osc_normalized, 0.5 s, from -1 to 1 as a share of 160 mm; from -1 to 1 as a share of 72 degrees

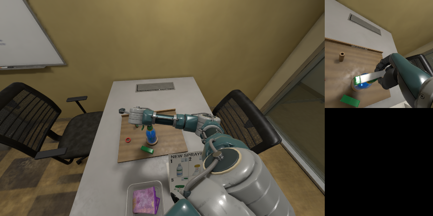R 515 -258 270, 2 -2 -100, 50 -87 3, 9, tips 2 36 121, 23 54 123, 5 66 127, -14 65 122, -28 58 109. Base. Head -39 47. Camera 114 -54 872, 53 -43 -73, -63 -78 0

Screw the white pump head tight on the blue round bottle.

[0.010, -0.009, 0.043, 0.000, 0.000, 0.000, 0.74, -0.094, -0.229, 0.109, 0.015, 0.096, 0.040, 0.004, 0.116, 0.047, -0.009, 0.068, 0.014, 0.000, 0.013, 0.000, 0.000, 0.000, 0.000, 0.000, 0.000]
